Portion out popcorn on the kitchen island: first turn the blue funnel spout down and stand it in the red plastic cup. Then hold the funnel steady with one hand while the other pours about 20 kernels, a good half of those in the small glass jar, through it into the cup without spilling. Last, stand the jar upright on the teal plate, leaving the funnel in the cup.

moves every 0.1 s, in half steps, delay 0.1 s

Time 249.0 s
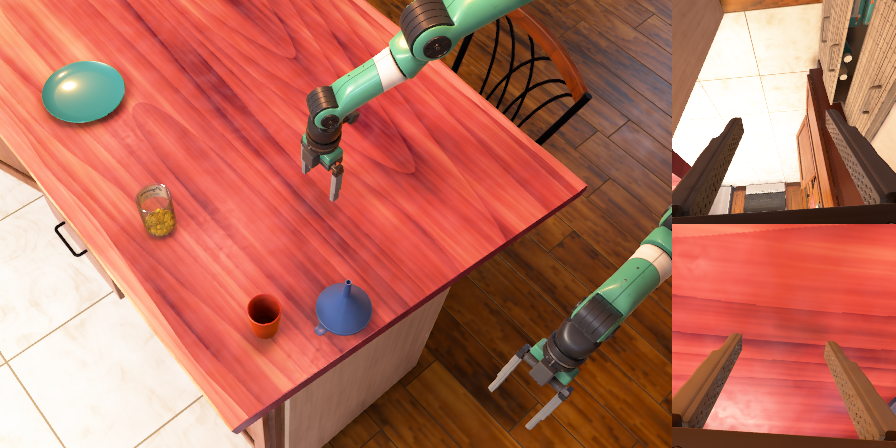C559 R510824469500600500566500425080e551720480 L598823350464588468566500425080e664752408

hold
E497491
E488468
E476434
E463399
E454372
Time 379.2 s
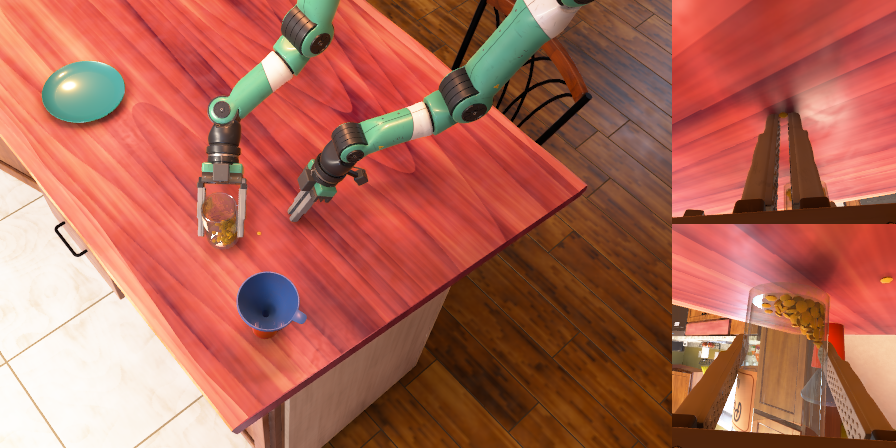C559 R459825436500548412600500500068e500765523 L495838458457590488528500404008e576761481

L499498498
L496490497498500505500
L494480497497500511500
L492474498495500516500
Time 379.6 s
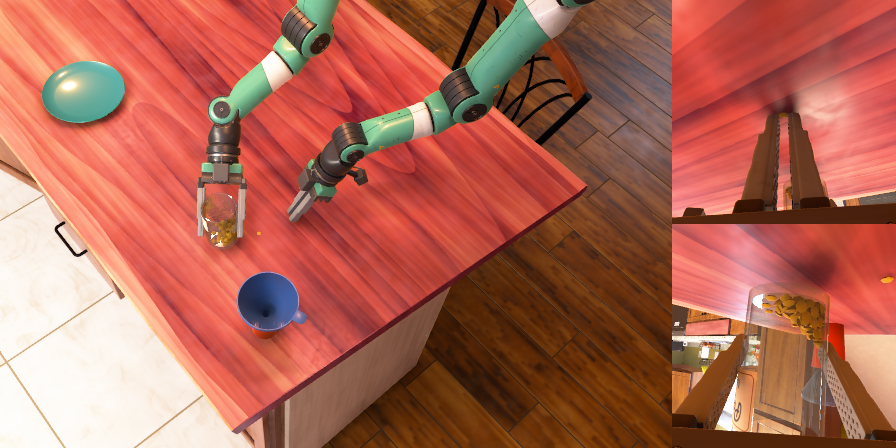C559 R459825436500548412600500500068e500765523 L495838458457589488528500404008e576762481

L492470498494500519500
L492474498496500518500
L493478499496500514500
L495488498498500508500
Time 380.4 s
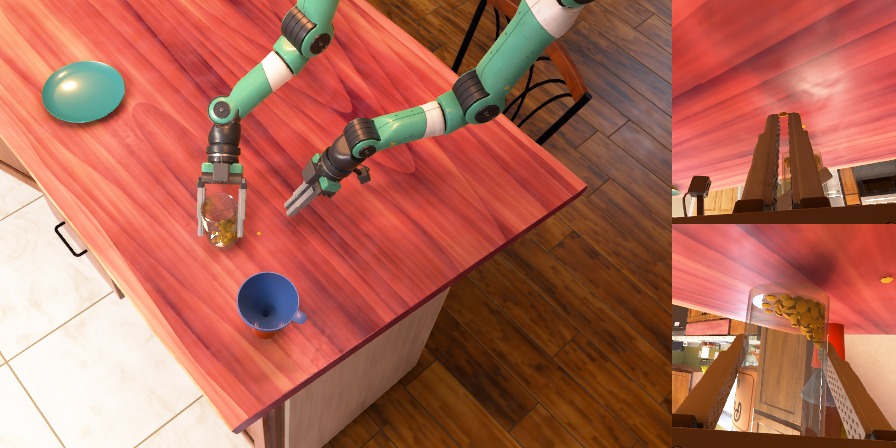C559 R459825436500548412600500500068e500765523 L493831457445582484528500404008e583764483

hold
hold
hold
L494492497499502503500
L486482491500504504500
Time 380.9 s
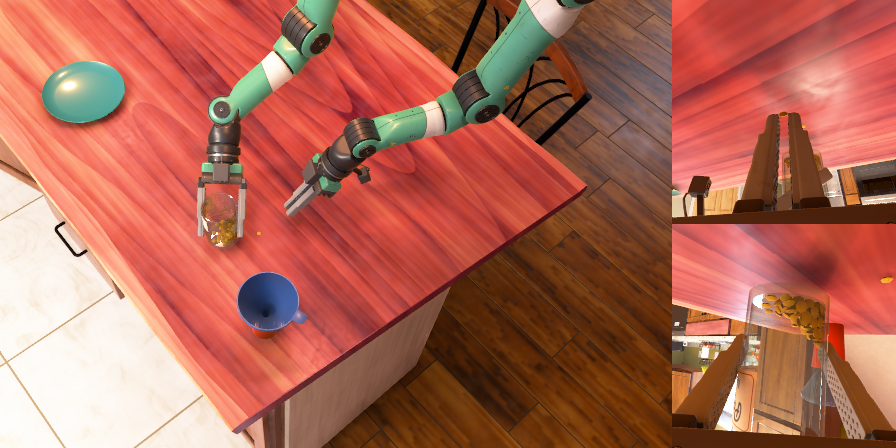C559 R459825436500548412600500500068e500765523 L493831457445582484528500404008e583764483

L474464482499508507500
L464450474499510512500
L451432467497514515500
L442422463496516518500
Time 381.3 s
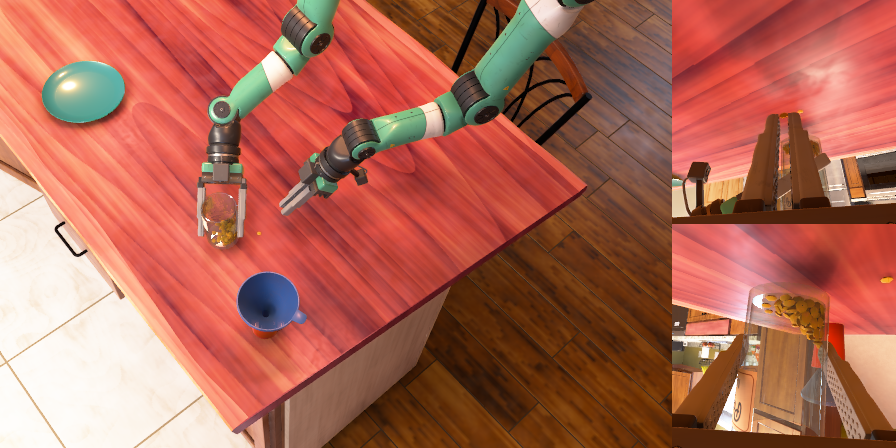C559 R459825436500548412600500500068e500765523 L490828455442580486525501403008e582764482

L438414460496518518500
L435414460497516520500
L436420464498514517500
L434432469498512513500
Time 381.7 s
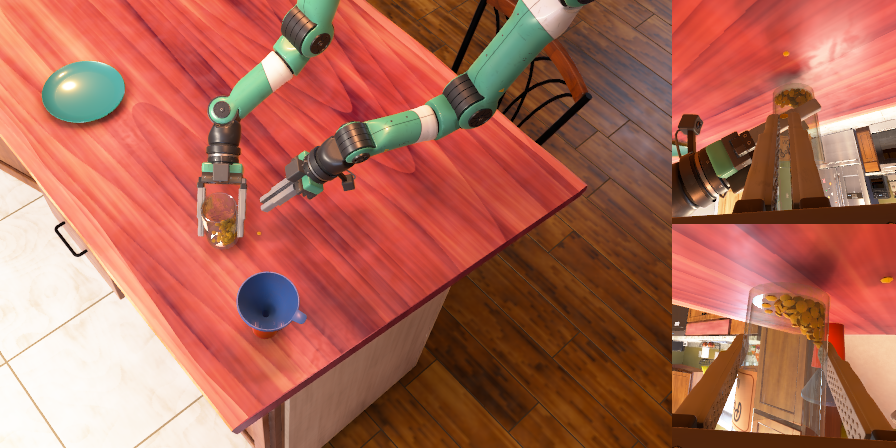C559 R459825436500548412600500500068e500765523 L479812448432573491514501401008e577761477

L435450476498510508500
L437470484499506503500
L444494489499502498500
L452510494500500496500
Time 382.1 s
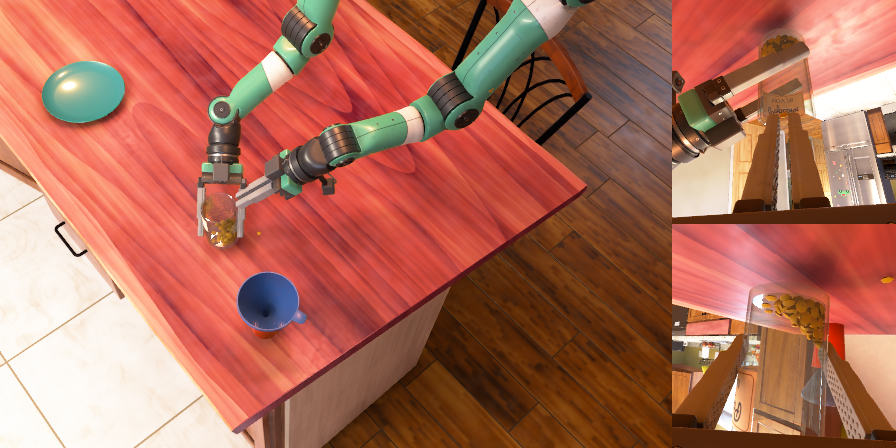C559 R459825436500548412600500500068e500765523 L468802443427568495508500400008e568755472

L462520497500500496500
L470524498
L479520500501500497500
L487516498499500498508
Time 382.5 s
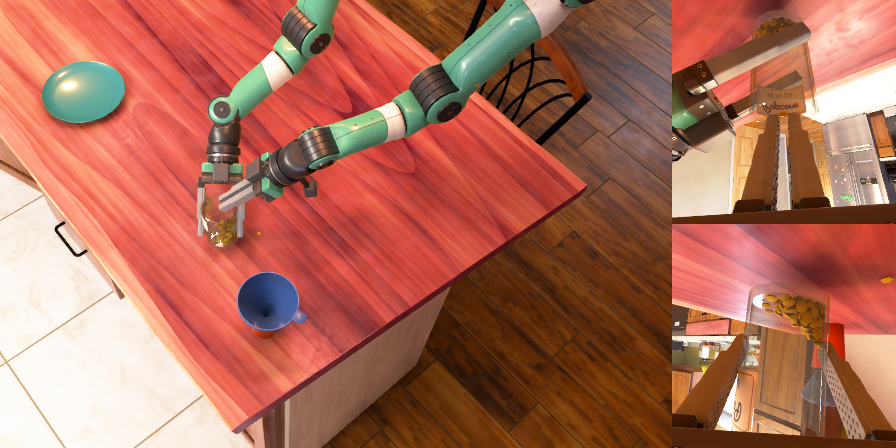C559 R459825436500548412600500500068e500765523 L460805443429570495507500400008e559747469

hold
hold
hold
hold
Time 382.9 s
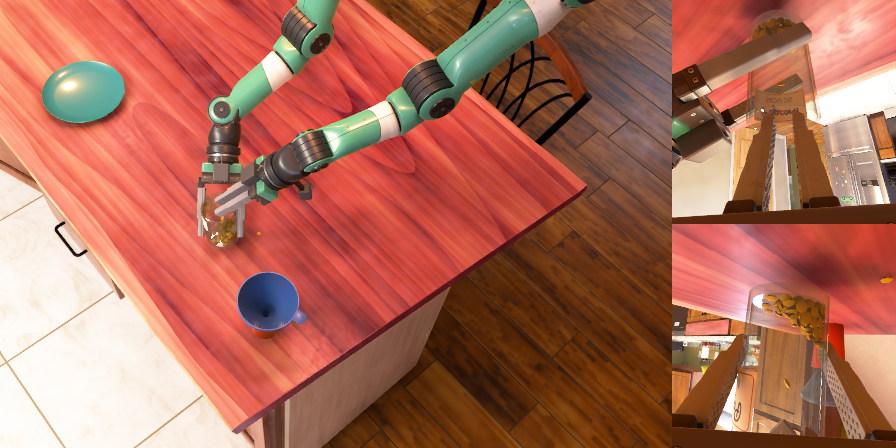C559 R459825436500548412600500500068e500765523 L459807442429570495507500400016e556744468

hold
hold
L503494501
L510488502
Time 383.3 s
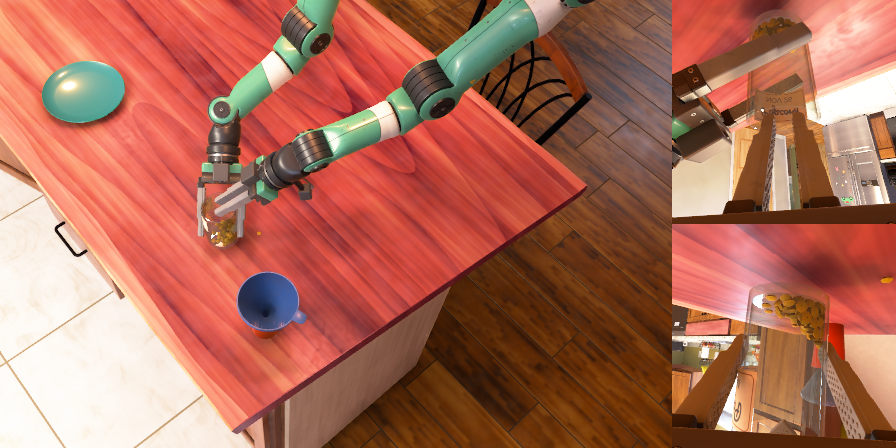C559 R459825436500548412600500500068e500765523 L459807442429570495507500400016e556744468

L523478501501500502500
L538476503500500504500
R497498499 L552478504
R492498498 L563490507500498504500
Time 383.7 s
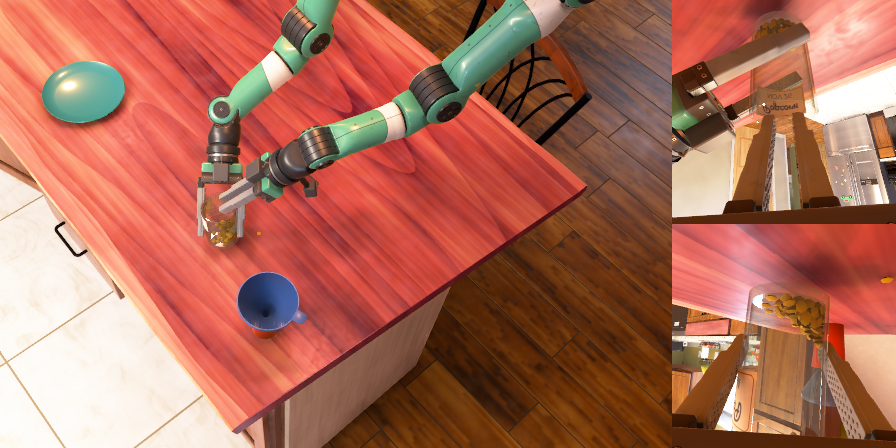C559 R459825436500548412600500500068e500765523 L461805443429570495507500400016e561749470

R485496492 L561512508500496500500
R476492488 L555534509501494497500
R472486486503502501500 L539554509502490490500
R469476485 L526562511501488486500
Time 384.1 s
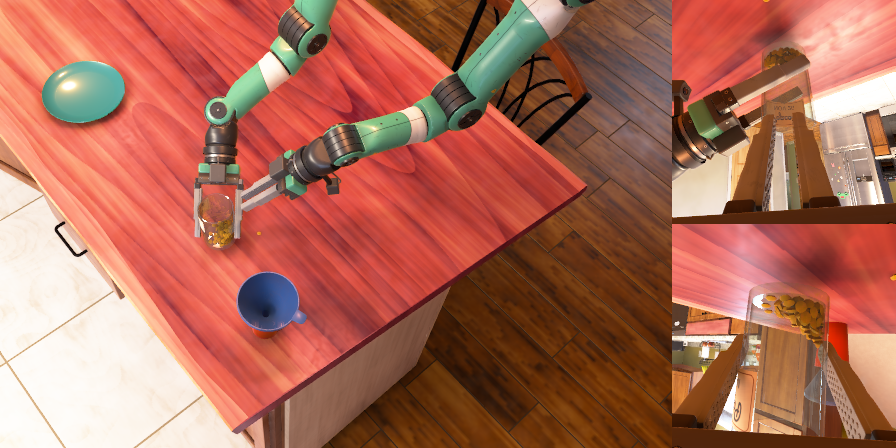C559 R457825435500548412600500500068e498764522 L472805444428569493509500400016e572758474

R474462485501504502500 L517564511502488483500
R476450485498506501500 L513558511501488486500
R483446489 L510544506502490490500
R488448490499506498500 L507530505501494493500
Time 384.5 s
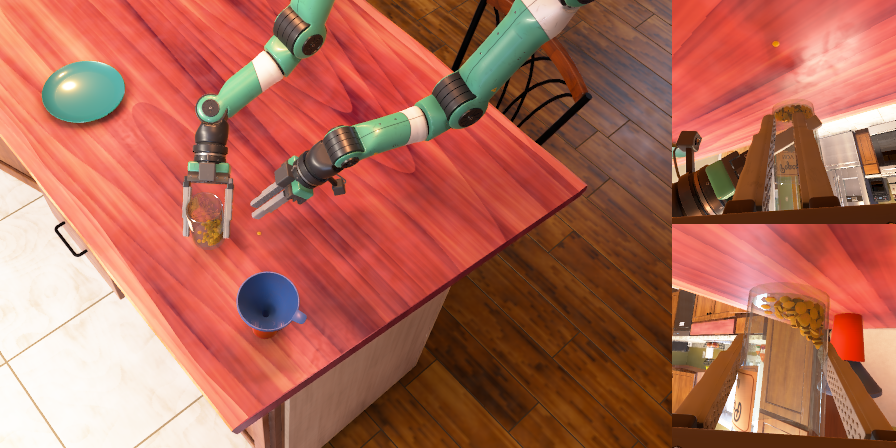C559 R452819432498548412600501498068e497763520 L476815446435575489516500401016e572758475

R493458495500504500500 L504514503
R495470496500504500500 L501506502501498497500
hold
R499494498
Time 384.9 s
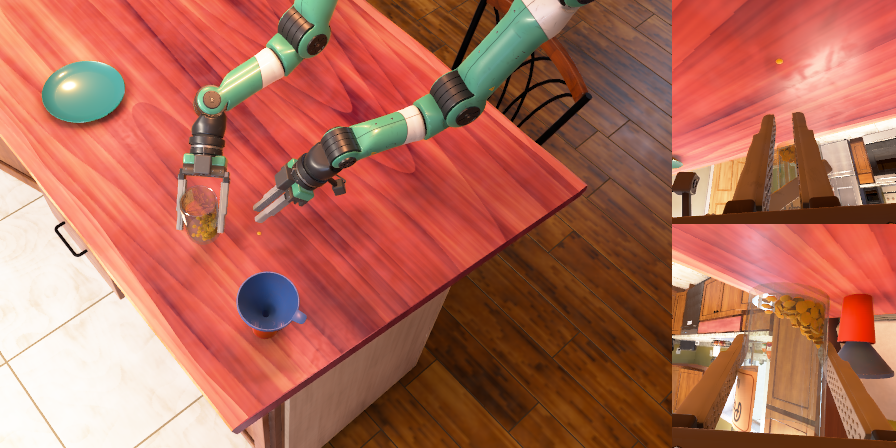C559 R451811431495548413600500495068e499764522 L477819446438577488519500402016e571758476

hold
hold
hold
hold
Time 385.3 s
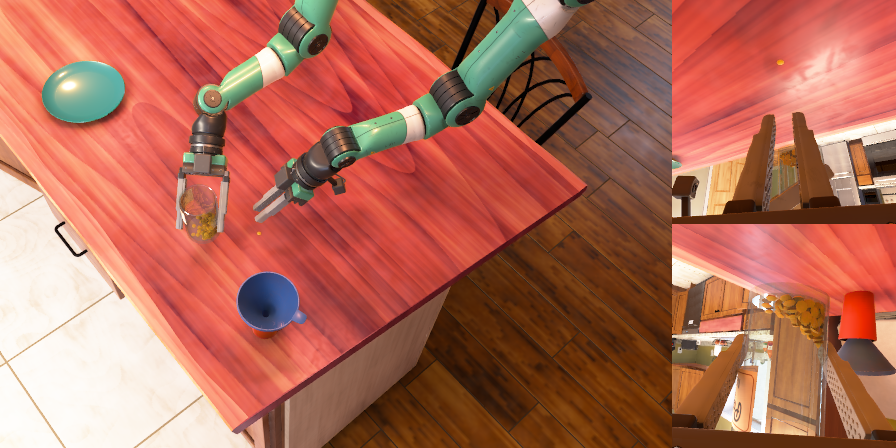C559 R451811431495548412600500495068e499764522 L477819447438578488520500402016e571758476

hold
hold
R498506501e500506500 L500506500e500506500
R498520501e500522500 L500520500e500522500
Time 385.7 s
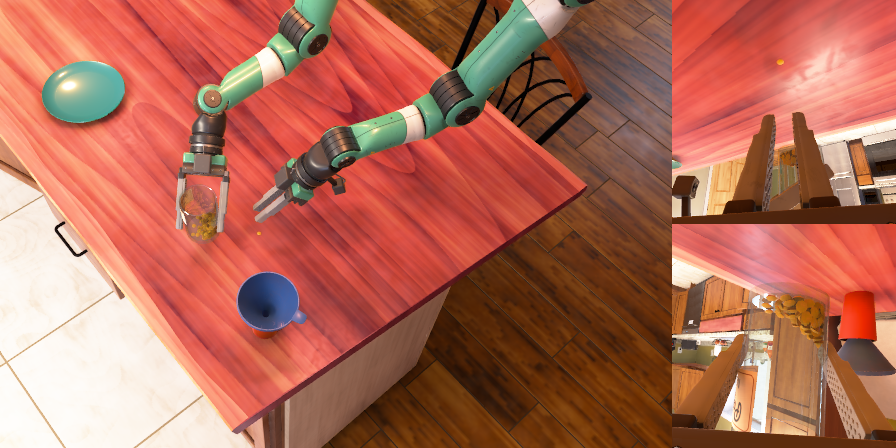C559 R451811431495548412600500495068e499764522 L477819447438578488520500402016e571758476

R498538501e500538500 L500540500e499538498
R500554500e499548498 L500556500e497548499
R500560500e497550499 L499562498e496550497
R500558500e499550498 L499558498e497550499
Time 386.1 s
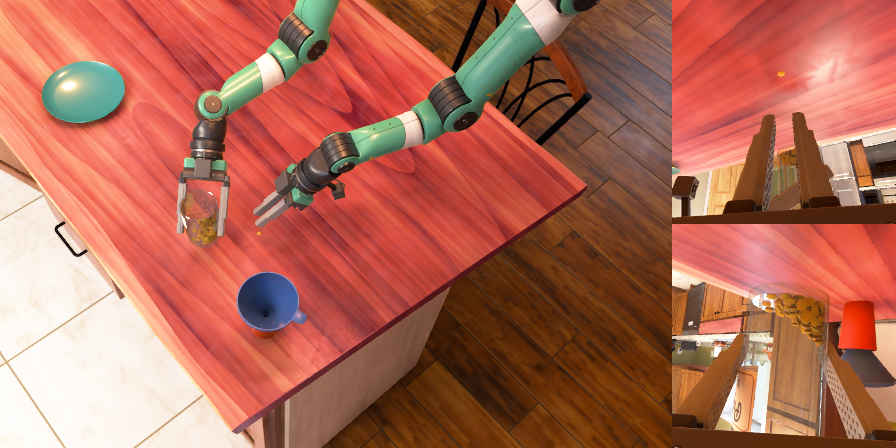C559 R450816431495548412600500495068e499769522 L477825447438578488520500402016e571763476

R500546500e500552500 L500546500e500552500
R500528500e504544503 L500528500e503546501
R500512500
hold
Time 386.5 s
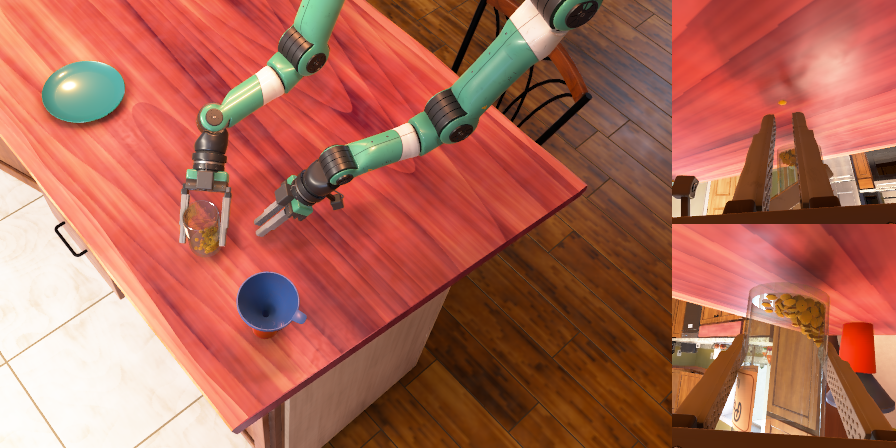C559 R451825431495548413600500495068e499778522 L477834447438578488520500402016e571772476

hold
hold
hold
hold
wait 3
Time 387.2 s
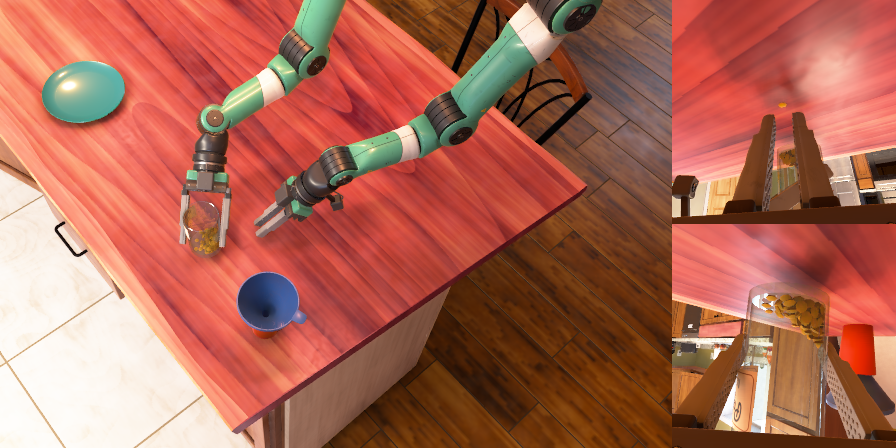C559 R450826431495548412600500495068e499779522 L477834446438578488520500402016e571773476

hold
hold
L500502500501500497500
L500504500500500496500
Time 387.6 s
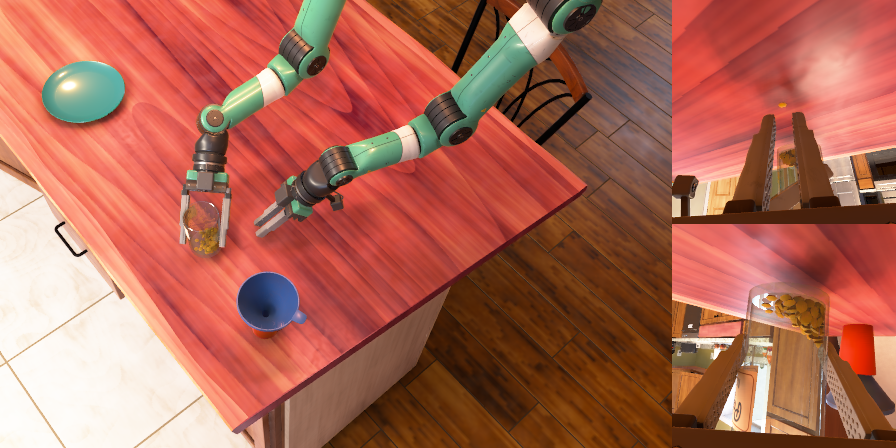C559 R450826431495548412600500495068e499779522 L477834446438578488520500402016e571773476

L497506499502498492500
L496508500502498487500
L496510500505496484500
L496510500504496482500
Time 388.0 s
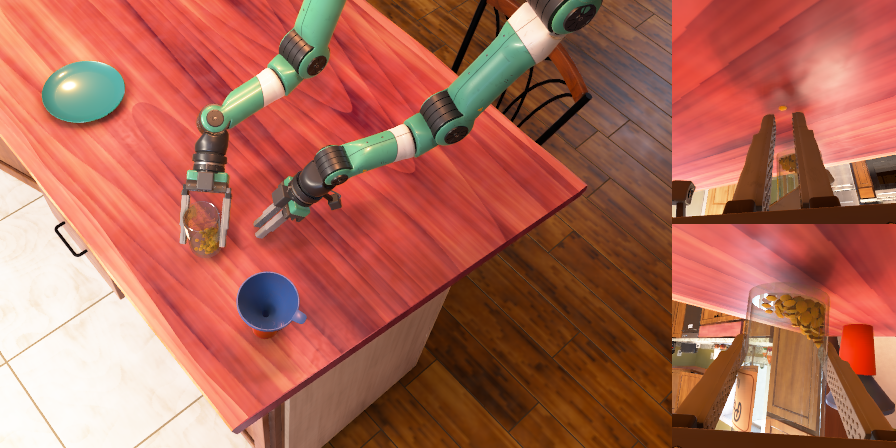C559 R451826431495548412600500495068e499779522 L477835446442581488521500402016e568771475

L496510500504494482500
L496510500502496483500
L496508500502496487500
L497508499502498490500
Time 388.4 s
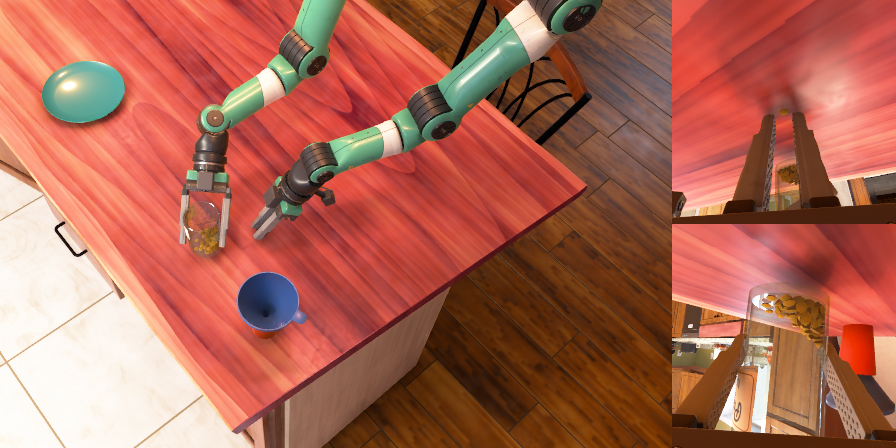C559 R450826431495548412600500495068e499779522 L476837447452587488523500403016e561766474

L500506500
hold
hold
L500502500
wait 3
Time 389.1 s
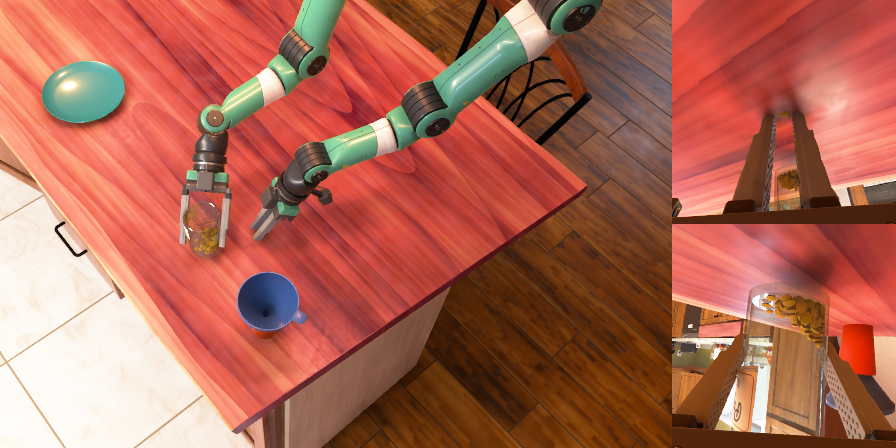C559 R451826431495548412600500495068e499779522 L476838446454588489524500403016e558763473

hold
hold
hold
L500502500500500500497
L500504500500500500496
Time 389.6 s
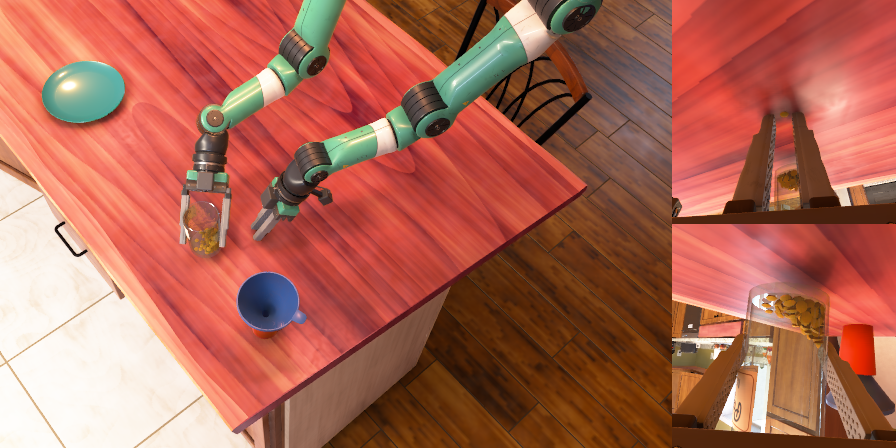C559 R451826431495548412600500495068e499779522 L476838446454588489524500403016e558763473

hold
L500504500500500500497
hold
hold
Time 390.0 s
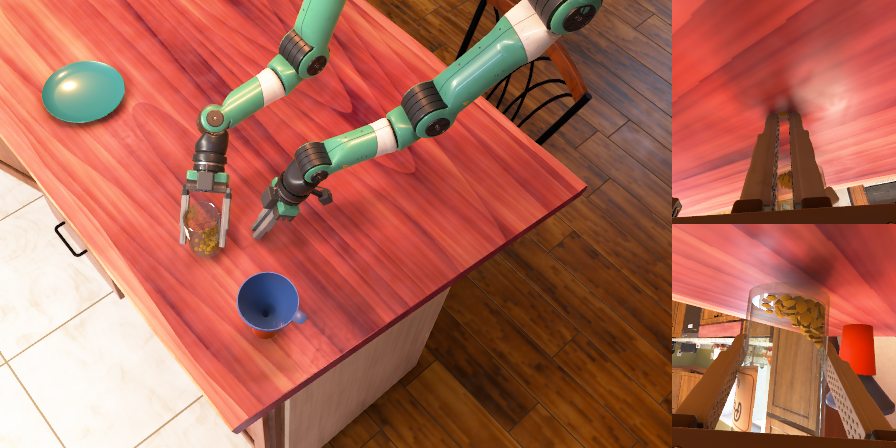C559 R451826431495548412600500495068e499779522 L476838446454588489524500403009e558763473

hold
L500502500
L500500500
L500496500499500503497
L497490499498500505500
L495482498497500511500
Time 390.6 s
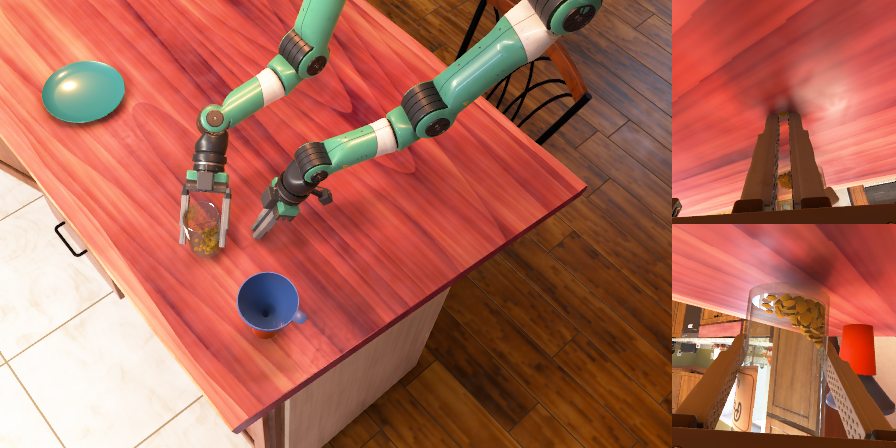C559 R450826431495548412600500495068e499779522 L476838446454588489524500403008e558763473

L493478499496500518504
L492474498495502521500
L493474499496502522500
L492476498496502518500
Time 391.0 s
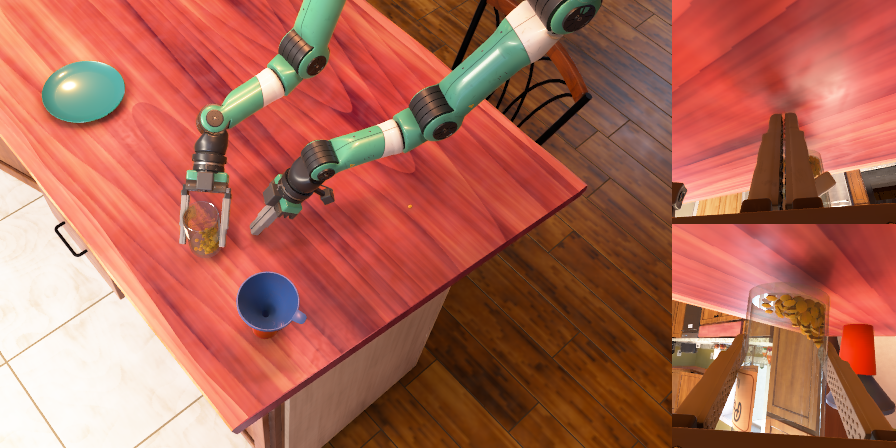C559 R450826431495548412600500495068e499779522 L475835446447584487524500403002e563768474

L495484498496500514500
L497492499498500508500
hold
hold
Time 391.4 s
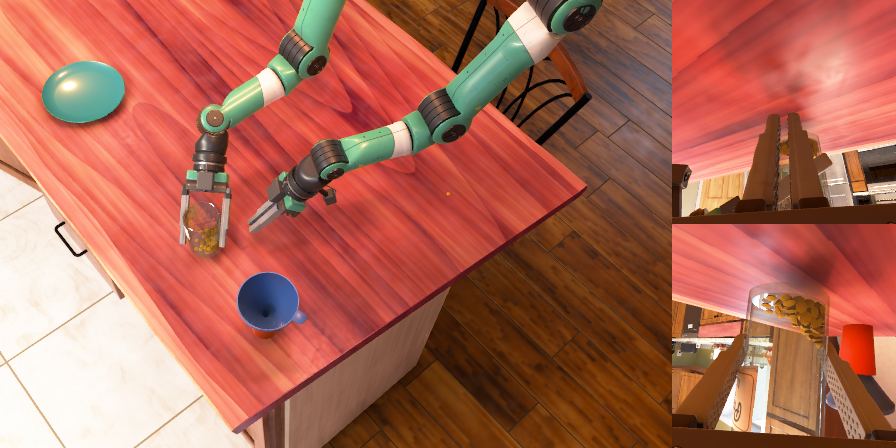C559 R451826431495548412600500495068e499779522 L474831446439578485523500403007e567771476

hold
hold
hold
hold
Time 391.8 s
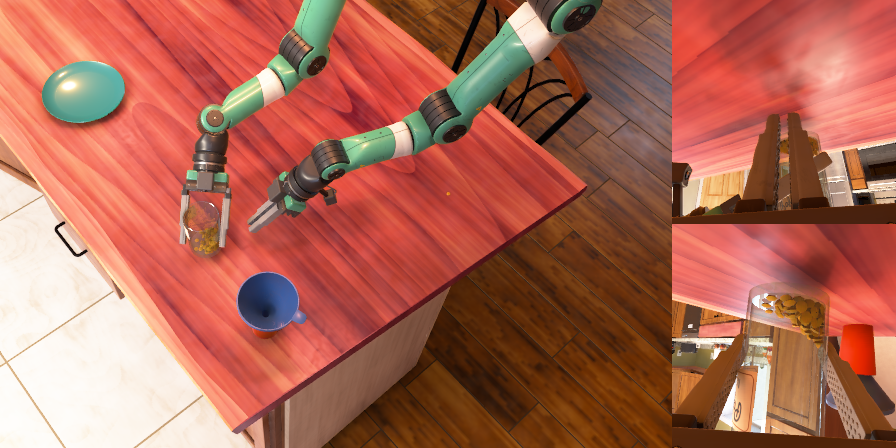C559 R451826431495548412600500495068e499779522 L474831446439578485523500403007e568771476

hold
hold
L503500489500498500509
L512498476499494503500
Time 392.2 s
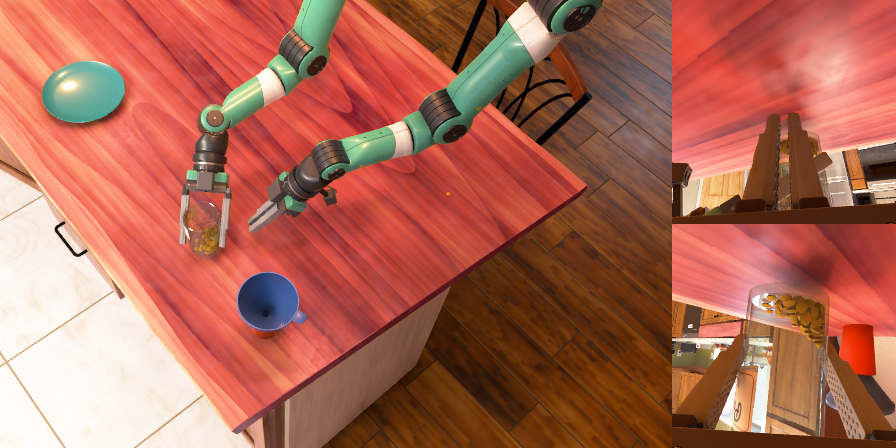C559 R451826431495548412600500495068e499779522 L474831446439578485523500403007e568771476

L526494450498488505500
L538492430498484508500
L551488409494478510500
L564486398494476510500
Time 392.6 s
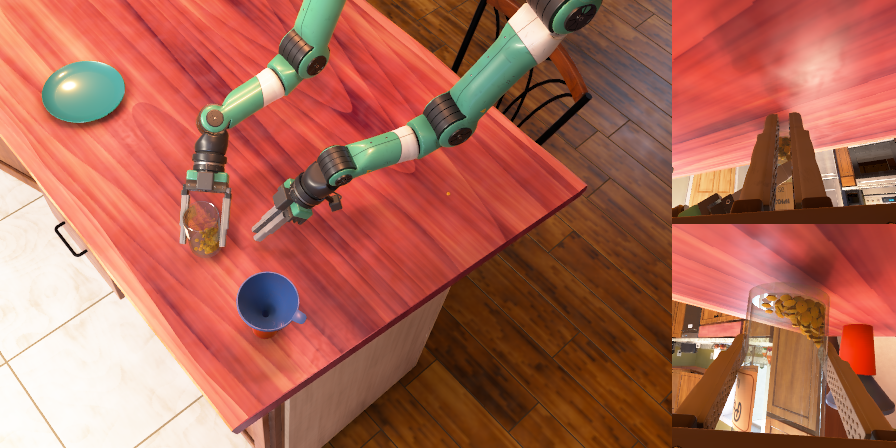C559 R451826431495548412600500495068e499779522 L477830439438576482529500404016e571773474

L573484395492472511500
L580482394493472513500
L585480400490472512500
L588478406490472512500
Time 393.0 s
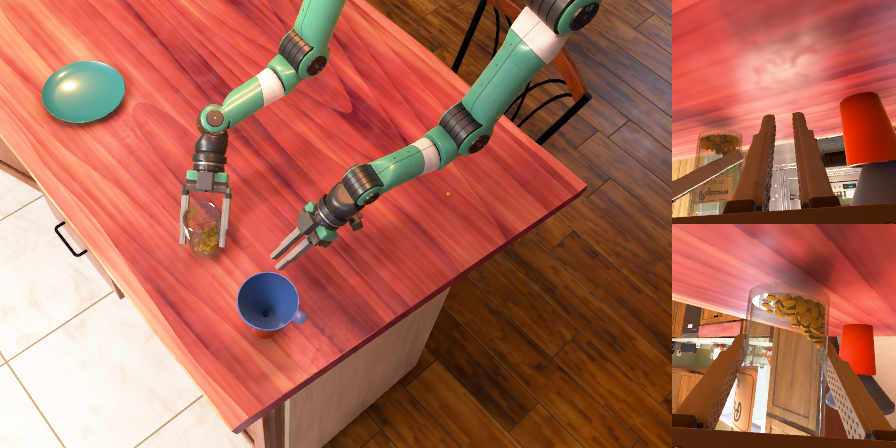C559 R450826431495548412600500495068e499779522 L489828421437571469543499410016e580776473

L585478416491474509500
L578480429493476508500
L559486448494482506500
L540490465496488505500
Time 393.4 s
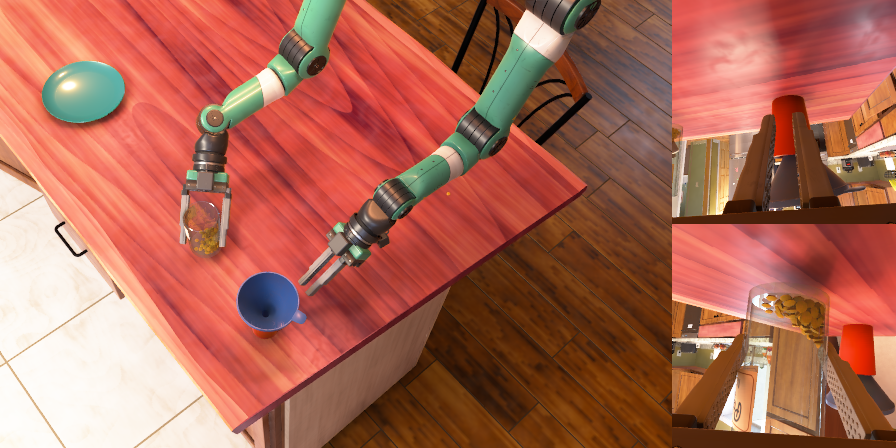C559 R451826431495548412600500495068e499779522 L504824406438565456557498418016e588779473

L520496482
L509498491498496501500
L502500499
hold
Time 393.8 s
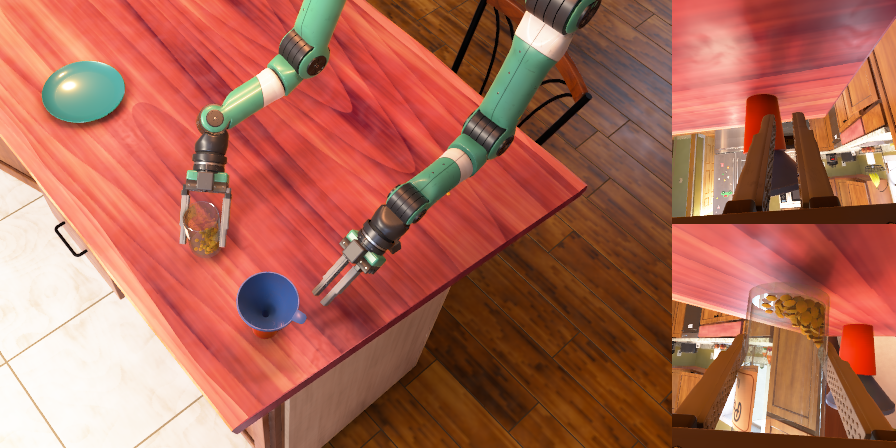C559 R451826431495548412600500495068e499779522 L510823402439563452561498421016e591780474

hold
hold
hold
hold
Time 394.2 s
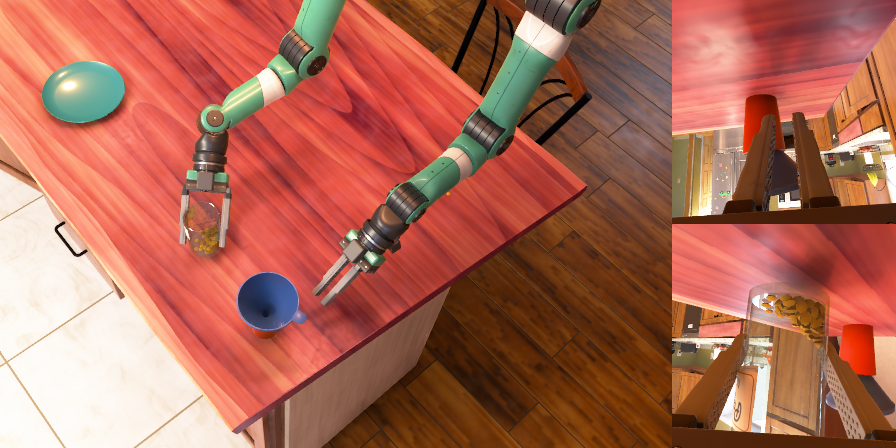C559 R451826431495548412600500495068e499779522 L510823402440563451561498421016e591780474

hold
hold
L505496493498498501500
L511490483492494502500
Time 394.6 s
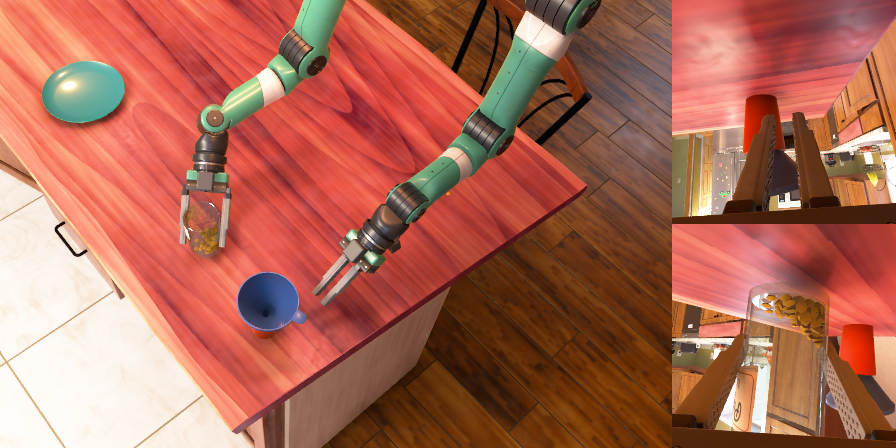C559 R451826431495548412600500495068e499779522 L510823402440563451561498421016e591780474

L525478466484490504500
L536468453476484506500
L548454441470480507500
L555444437464478508500
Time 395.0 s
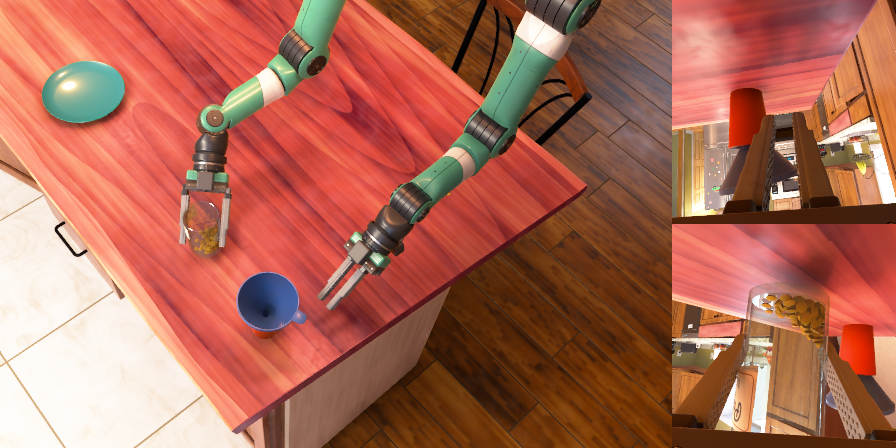C559 R450826431495548412600500495068e499779522 L512821398441559445564494424016e592781475

L558434439460480510500
L559426446456482512500
L558420456455484513500
L555416466454488511500
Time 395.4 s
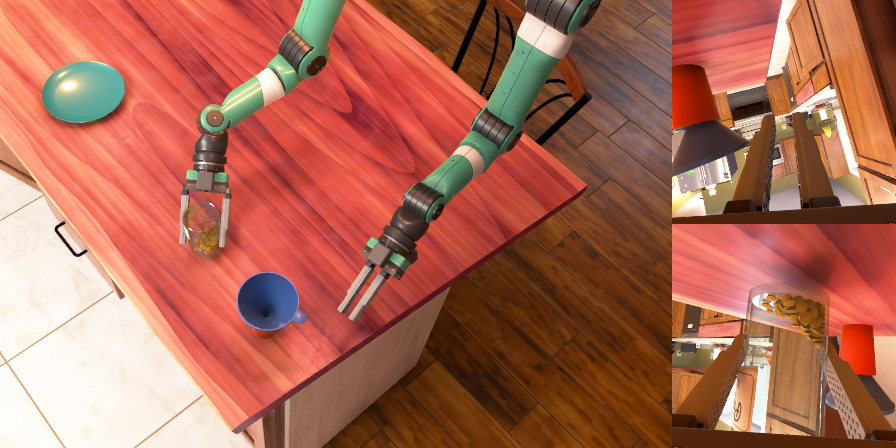C559 R451826431495548412600500495068e499779522 L523809386446540426575481436016e597782478

L550412480453492509500
L546410493452498508500
L539410509454502507500
L531416520455506506500
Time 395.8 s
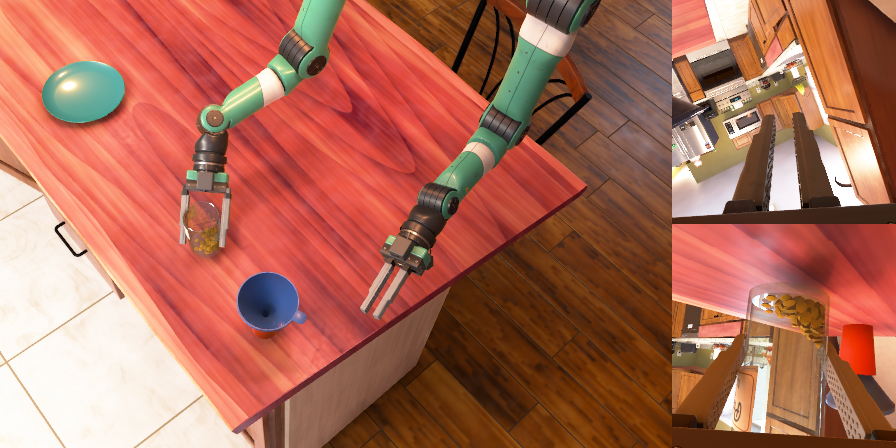C559 R451826431495548412600500495068e499779522 L531796382449517416579471446016e601783483

L520436521465508503500
L512456518476508502500
L509468513482506500500
L508474514487506500500
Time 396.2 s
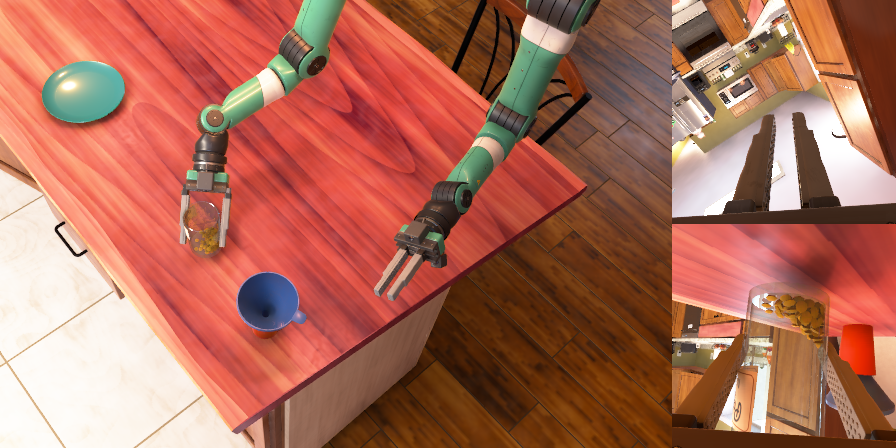C559 R451826431495548412600500495068e499779522 L536782386445494416578460452016e605784487

L504478516487506498500
L502480517487508498500
L502478524485510497500
L500470543478518493500
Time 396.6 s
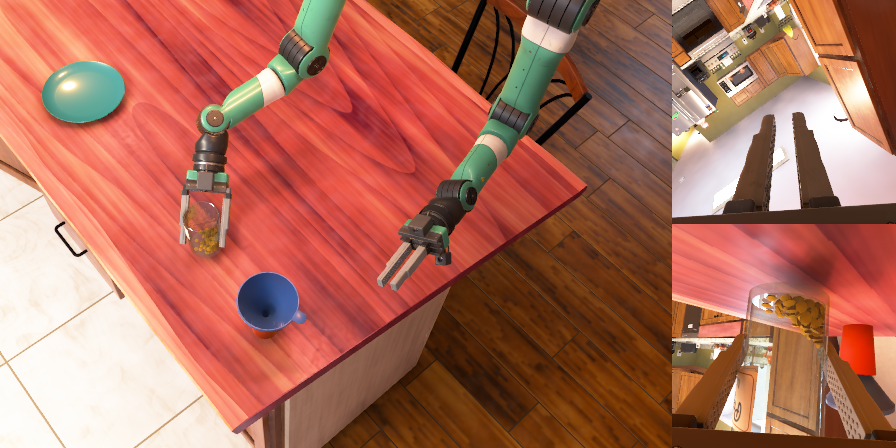C559 R451826431495548412600500495068e499779522 L537779388443488419577456453016e606784489

L494468565474526489500
L489476581473532483500
L483490588476534481500
L484508593481534476500
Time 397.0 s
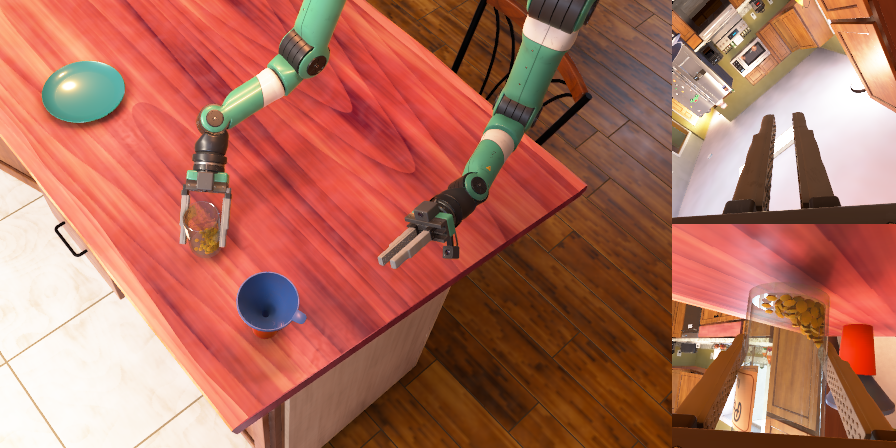C559 R451826431495548412600500495068e499779522 L536773398432480430567445451016e609783494

L482526594488534473500
L486542593492534468500
L491554589500534466500
L498566585504532464500
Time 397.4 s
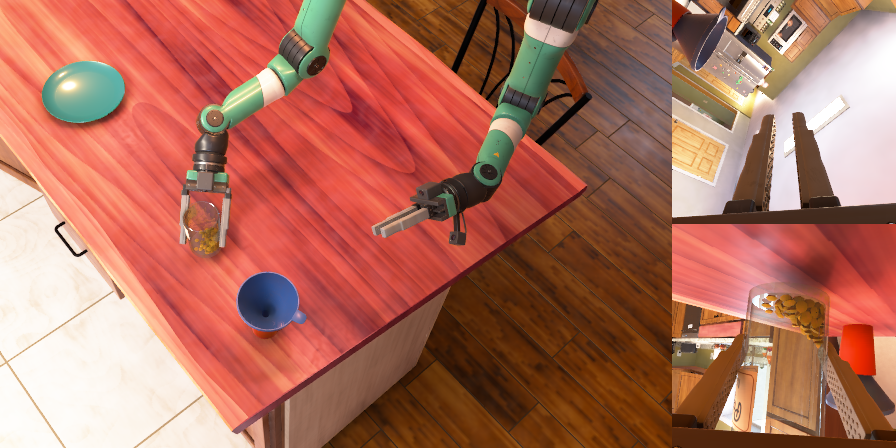C559 R451826431495548412600500495068e499779522 L534775412418485445549432446016e613783502

L503574582510528463500
L510580578513524461500
L517582575515522460500
L526584570518520461500
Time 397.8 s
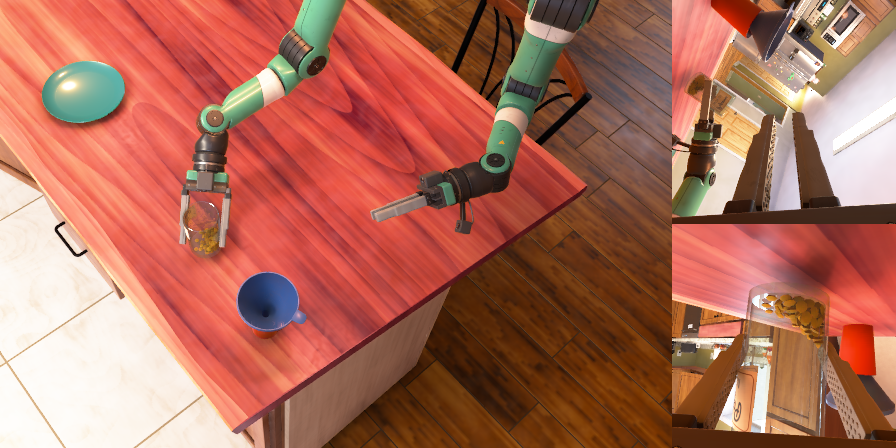C559 R450826431495548412600500495068e499779522 L534789429408508462520426436016e614781509

L534584568520516460500
L539584565524512460500
L546582564526510459500
L553578560526506459500
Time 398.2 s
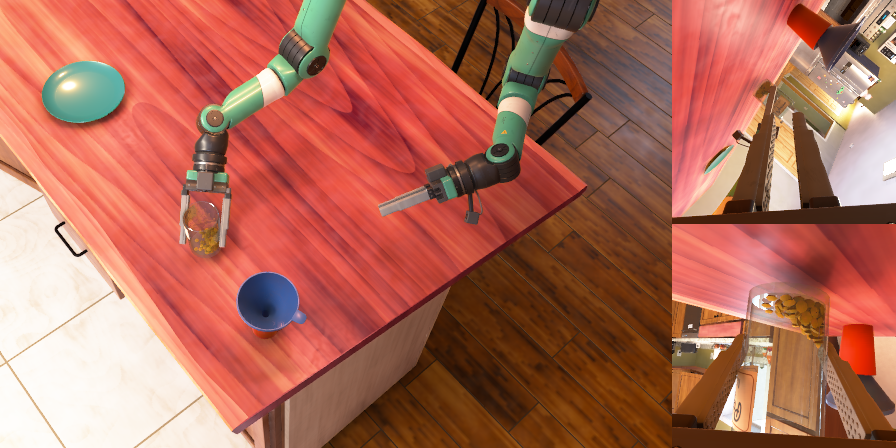C559 R450826431495548412600500495068e499779522 L538802440409531473498431428016e615779515

L557574560526504459500
L562570557526502459500
L566564556527500461500
L569558556528498460500
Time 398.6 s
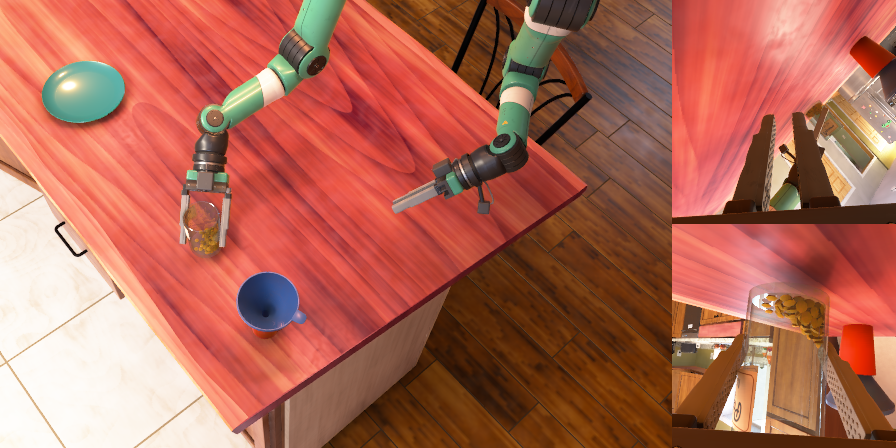C559 R451826431495548412600500495068e499779522 L548815451419556483480446418016e615777520

L572554559529496462500
L574548558529494462500
L576544557528492463500
L578536556528490463500
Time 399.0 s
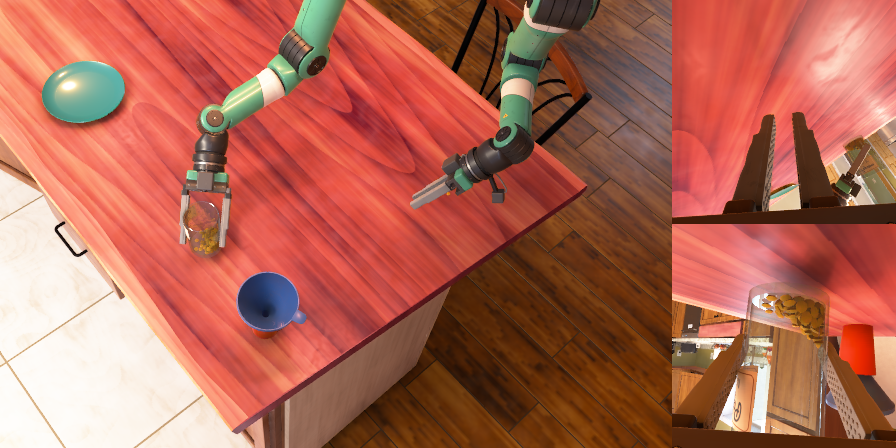C559 R451826431495548412600500495068e499779522 L560826461434575493471466410016e614775524

L578530556526488464500
L570522551525488466500
L559518543521490471500
L542512532516492478500
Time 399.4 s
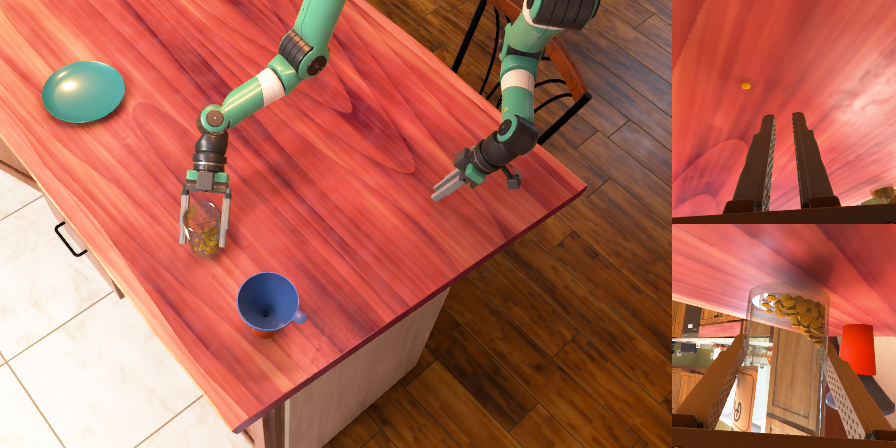C559 R450826431495548412600500495068e499779522 L575832472455589504473490404016e613773528

L526506520509496486500
L513502511
hold
L500500500502500499500
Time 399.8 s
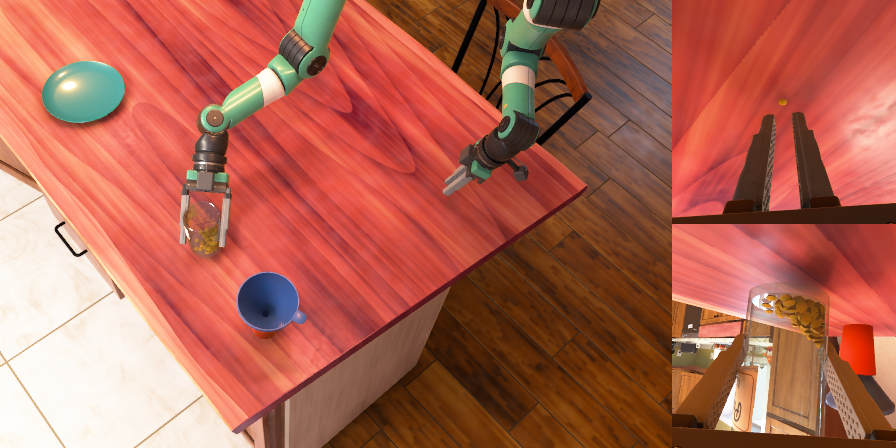C559 R451826431495548412600500495068e499779522 L581834477464593509476500403016e613772530

hold
L499500498
hold
hold
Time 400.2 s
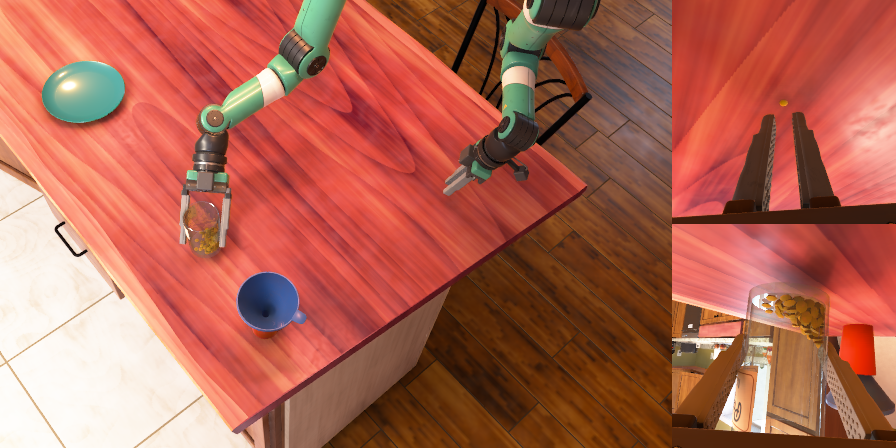C559 R451826431495548412600500495068e499779522 L581834477464593509476500403016e613773529

hold
hold
hold
hold
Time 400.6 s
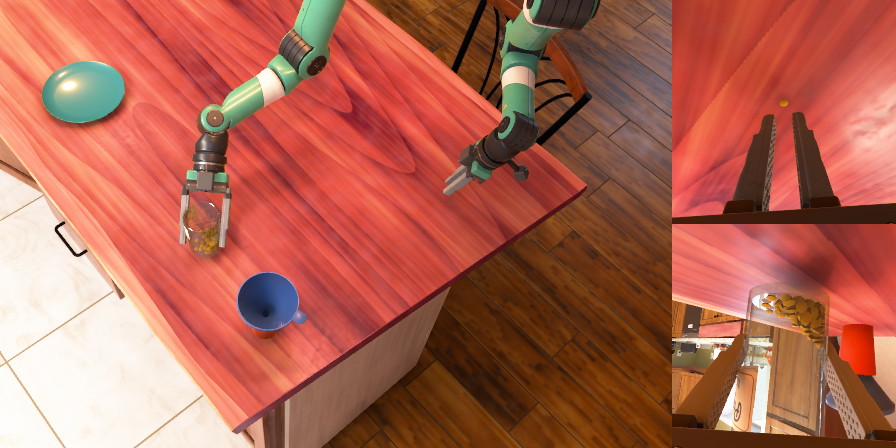C559 R451826431495548412600500495068e499779522 L581834477464593509476500403016e613773529

hold
L500502500
L500506500
L500510500
L498514501499500498500
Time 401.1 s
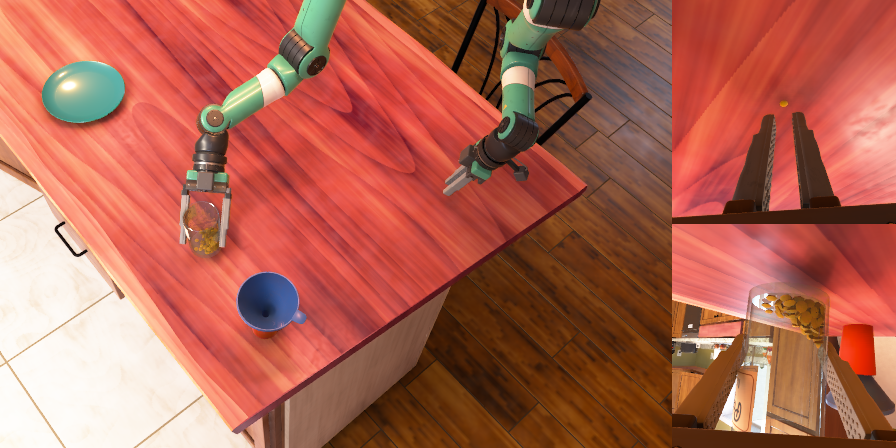C559 R451826431495548412600500495068e499779522 L581834477464593509476500403016e613773529

L498516501
L498518501498500496500
L500516500
L500512500
